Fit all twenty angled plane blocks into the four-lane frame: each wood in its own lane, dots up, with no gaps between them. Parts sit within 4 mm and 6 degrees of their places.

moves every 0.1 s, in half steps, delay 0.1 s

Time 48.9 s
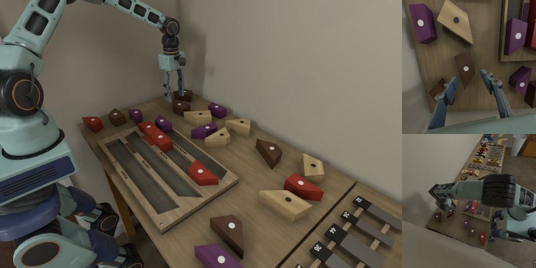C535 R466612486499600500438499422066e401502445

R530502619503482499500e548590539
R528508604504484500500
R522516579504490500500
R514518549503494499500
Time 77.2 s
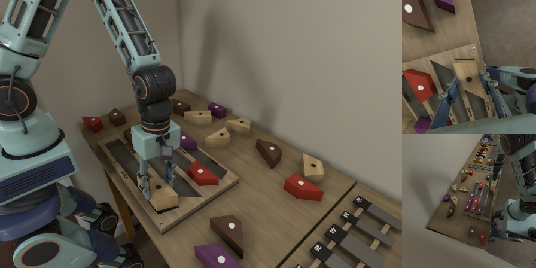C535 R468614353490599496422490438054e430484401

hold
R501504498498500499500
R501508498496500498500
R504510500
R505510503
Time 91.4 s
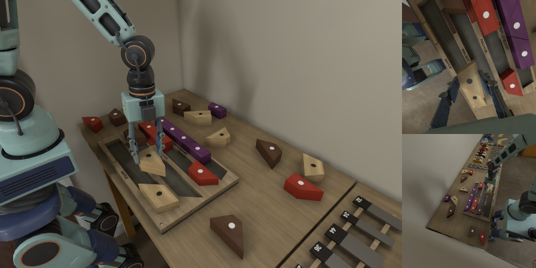C535 R456606375493600494585509551054e405469382

R496538480501486503500
R503530490
R503516495
hold
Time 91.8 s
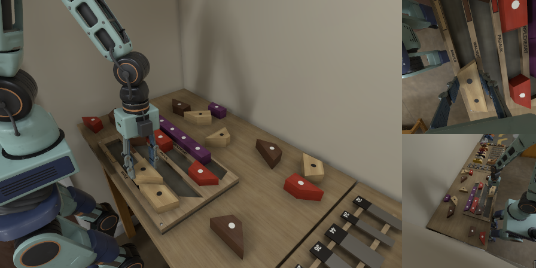C535 R454614370492599494577510563054e411471383

R500500500
hold
hold
R501498503498500499500
R500500504
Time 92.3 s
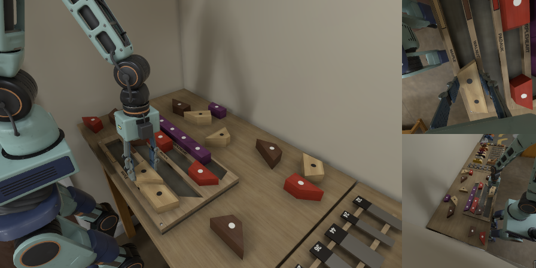C535 R454614370492599493577510563054e412471383

R501504503
R503508499
R507512499
R507512499
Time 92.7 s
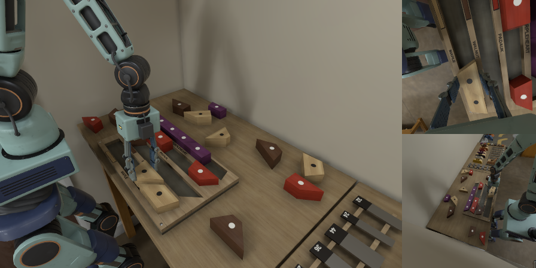C535 R454615370492599493577511562054e413472384

R501510498504500495500
R498510495510500489500
R496512494509500486500
R497512496506500492500
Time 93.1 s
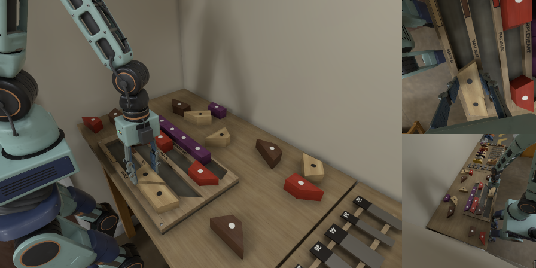C535 R454618370496600496578505563054e414472382

R498506499
R498502499501500498500
hold
hold
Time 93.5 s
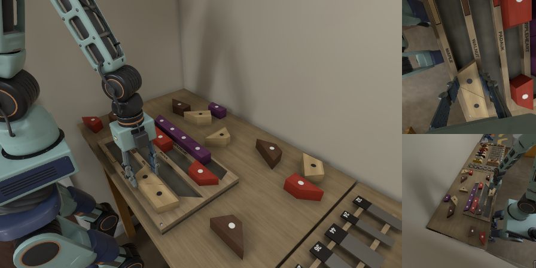C535 R454619369501600499578500563054e414472379

R500502500499500502510
R500502500500500500505
R500502500500500500500
hold
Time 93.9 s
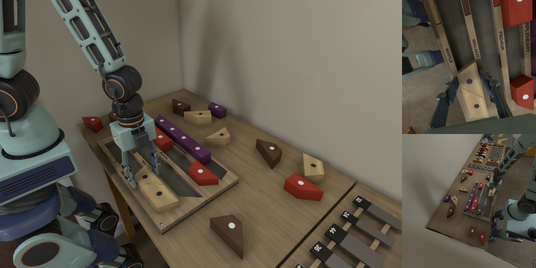C535 R454620369500600499578500563059e414472380

R500496500
R500486500
R501474498
R507466495
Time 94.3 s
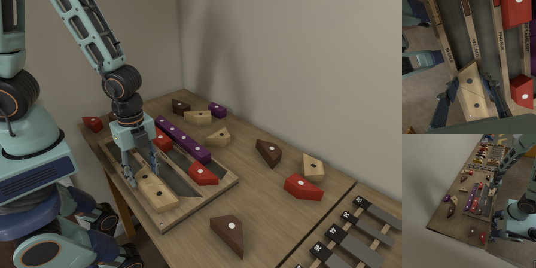C535 R454618369500600499578501563059e413471379

R517464488500500500507
R538476476
R561492461e540514504
R581500446
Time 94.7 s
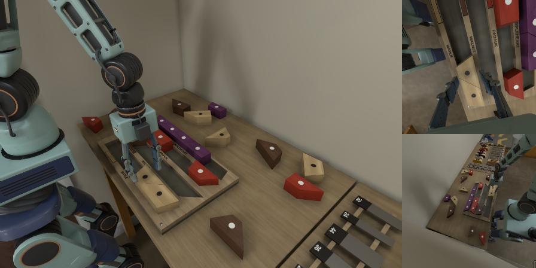C535 R458612366501600499578500563066e409470378

R594500439
R598500434500498500500
R600500435
R600500435
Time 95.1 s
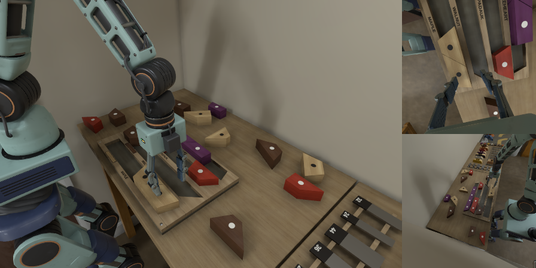C535 R478612353500600500577501564066e424476377

R600500435
R597502436498498499500
R594502439e562552477
R581508448e552550479
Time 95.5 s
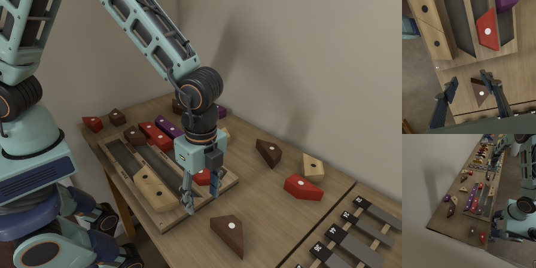C535 R500612339499600500577501564066e439486371

R562516459e542544478
R535518479e525528485
R516516490e512514494
R504510497e504504500
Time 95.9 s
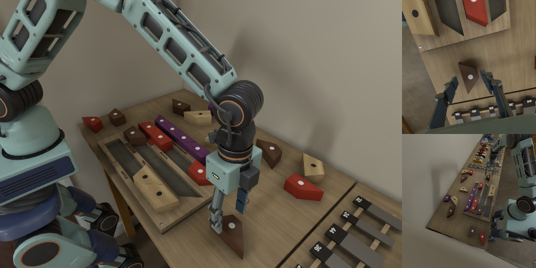C535 R513614331499600499576501565066e449496366

Re499500502
hold
hold
R501512503501498498500
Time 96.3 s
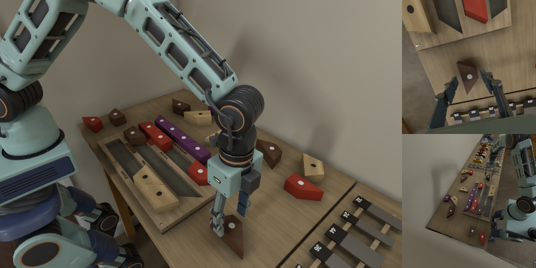C535 R514616330500600499576501565066e450497366

R501526503
R500530500e504508482
R500524500501500498474e502504481
R500512500e501502489
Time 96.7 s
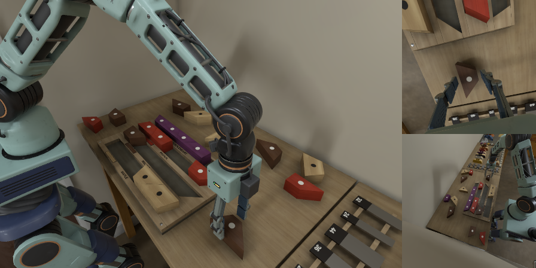C535 R514620330500600499576500565066e451498364

hold
hold
hold
R500500500
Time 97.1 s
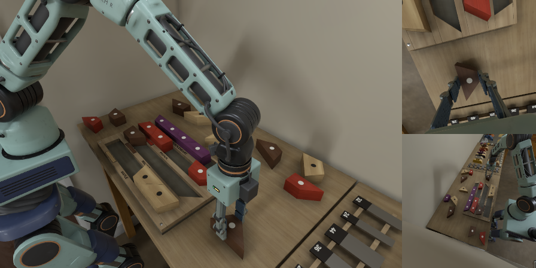C535 R514622330501600500576499565049e451499363

R500498500
R499484502
R497466505
R485446517
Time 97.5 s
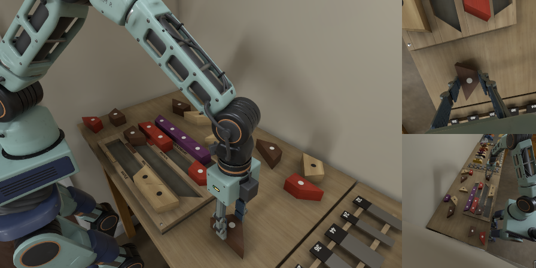C535 R514622330501600500576499565049e450498363

R467434535499500502500
R446438561498500504500
R431454580498500504500
R423474592498502504500
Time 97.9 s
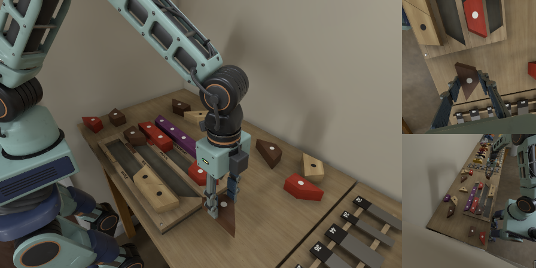C535 R507608338501600499576500565049e441488368

R416490597497502505500
R416500597
R417502598497500505500
R417500598e442474537
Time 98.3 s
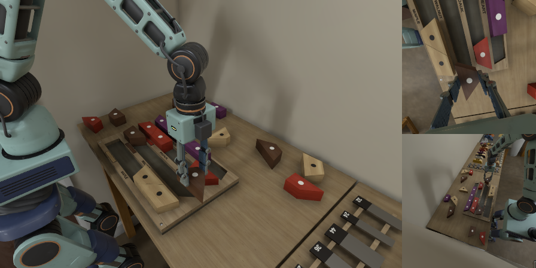C535 R490605358499600497576503565049e426477378

R418500596500502504500
R416500597500502504500
R417498595497502505500
R417500598
